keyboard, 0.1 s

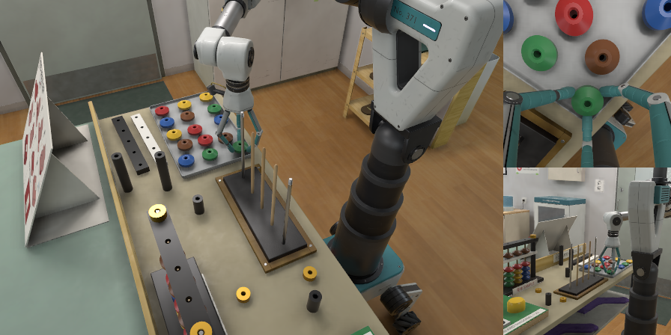R -34 739 816, 0 100 -1, 84 0 55, 39, tips 0 -25 199, 22 13 199, -23 14 199. Base. Camera 765, 0 71 70, 100 0 0

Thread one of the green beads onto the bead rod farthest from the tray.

> d1 r21 s5 q1 x15
